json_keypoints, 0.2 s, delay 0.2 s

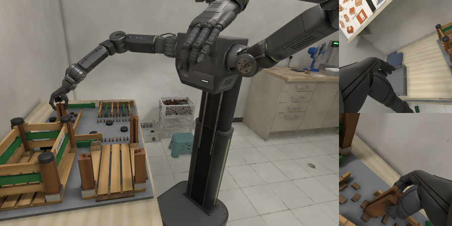R 571 -484 142, 0 0 -100, 87 -50 0, 31, tips 12 17 105, 20 60 105, 5 61 105, -8 34 55, -18 33 49. L 490 288 500, 0 0 -100, -100 0 0, 81, tips 13 10 103, 18 -89 104, 3 -90 105, -11 -90 102, -24 -88 86. Base. Camera 813 531 570, -64 -64 -42, -72 69 7
{"right": {"points": [571.0, -483.9, 261.8, 548.6, -471.3, 141.9, 592.6, -496.4, 141.8], "thumb": [12.4, 17.2, 104.6], "index": [19.6, 60.4, 105.2], "middle": [5.4, 60.5, 104.9], "ring": [-8.3, 33.6, 55.1], "little": [-18.1, 33.0, 49.4]}, "left": {"points": [490.5, 287.7, 619.5, 440.0, 287.6, 499.6, 540.6, 287.7, 499.4], "thumb": [12.6, 10.3, 103.3], "index": [17.7, -89.0, 104.3], "middle": [3.4, -89.5, 105.2], "ring": [-10.6, -90.1, 102.1], "little": [-23.7, -87.9, 85.7]}, "base": [0.0, 0.0, 0.000]}

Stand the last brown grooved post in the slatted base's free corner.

{"right": {"points": [570.8, -479.8, 289.9, 555.4, -471.7, 169.9, 585.8, -488.6, 169.9], "thumb": [13.5, 32.6, 101.5], "index": [18.7, 51.2, 103.7], "middle": [5.4, 51.4, 102.9], "ring": [-8.3, 33.6, 51.1], "little": [-17.0, 34.0, 46.2]}, "left": {"points": [490.9, 287.3, 619.5, 440.4, 287.3, 499.6, 541.0, 287.3, 499.5]}, "base": [0.1, -0.1, 0.000]}
